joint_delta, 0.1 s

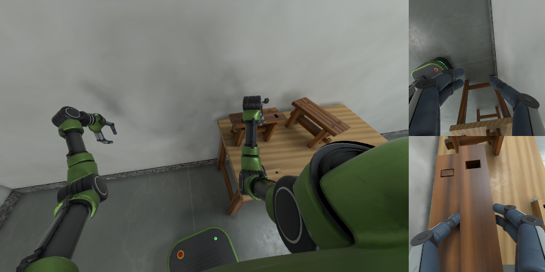R joints 23 23 104 -16 -77 148, 574 -548 977, -9 -57 -82, -99 15 0, 53, tips 0 -34 145, 12 36 146, -12 36 147. L joints 12 48 59 33 -78 144, 766 289 939, -4 -15 -99, 88 -47 4, 44, tips 0 31 146, 12 -29 147, -12 -31 147. Torso joints 577. Base. Camera 107 -27 1577, 59 -22 -78, -35 -94 0

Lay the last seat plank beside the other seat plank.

R500499502501499499486t500507498i500493499m500493499 L500500500500500500501t500500500i500500500m500500500 B500500500
